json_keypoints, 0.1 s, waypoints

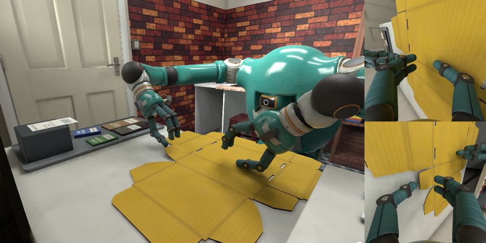R 635 -88 39, -3 66 -75, -3 75 66, 35, tips 0 -26 146, 12 26 146, -12 26 146. L 575 95 34, 3 -74 -67, -2 67 -74, 34, tips 0 25 145, 12 -26 146, -12 -26 146. Base. Camera 967 331 252, -65 -70 -30, -73 68 -2
{"right": {"points": [638.4, -167.4, 129.1, 635.4, -108.5, 21.0, 633.8, -67.4, 57.4], "thumb": [0.0, -26.5, 145.7], "index": [11.5, 25.6, 146.4], "middle": [-11.5, 25.6, 146.4]}, "left": {"points": [572.1, 183.6, 114.8, 574.9, 113.2, 14.1, 575.8, 77.0, 53.6], "thumb": [0.0, 25.0, 144.8], "index": [11.5, -25.6, 146.4], "middle": [-11.5, -25.6, 146.4]}, "base": [0.0, 0.0, 0.000]}

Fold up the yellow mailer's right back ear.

{"right": {"points": [639.5, -166.5, 120.2, 636.6, -103.7, 14.4, 635.2, -64.0, 52.3], "thumb": [0.0, -25.7, 145.6], "index": [11.5, 25.1, 146.5], "middle": [-11.5, 25.1, 146.5]}, "left": {"points": [572.5, 183.8, 103.3, 573.4, 119.7, -4.4, 575.0, 71.1, 48.6], "thumb": [0.0, 43.4, 147.8], "index": [11.5, -25.2, 147.1], "middle": [-11.5, -25.2, 147.1]}, "base": [0.0, 0.0, 0.001]}
